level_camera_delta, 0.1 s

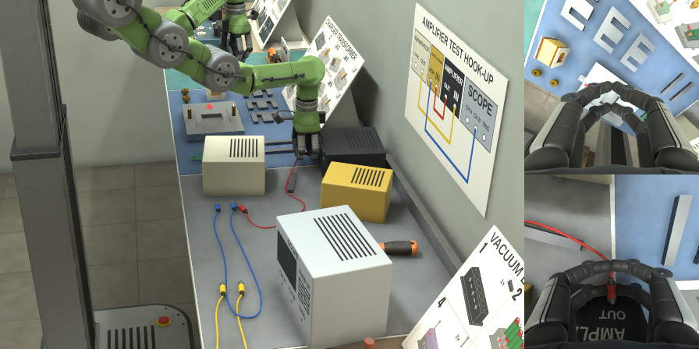R 117 985 1859, -1 100 0, -16 0 99, 0, tips 18 -5 131, 18 5 132, -18 11 129, -18 -11 129. L -78 825 2190, 0 100 0, 70 0 -72, 0, tips 18 7 146, 18 -6 146, -18 -7 146, -18 6 146. Base. Camera 1014, 0 49 87, 100 0 0

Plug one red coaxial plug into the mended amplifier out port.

R515496504500500499500t500520483i500469472m500476481r500525480 L501501500500500500500t500497499i500503498m500503498r500497498 B500500500
